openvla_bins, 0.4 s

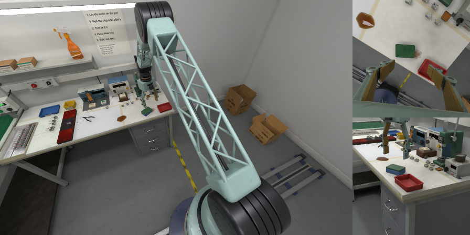R -232 -136 1164, 1 68 73, 67 -55 50, 120. Camera 896, 0 -68 -74

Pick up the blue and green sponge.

85 145 149 128 120 118 174
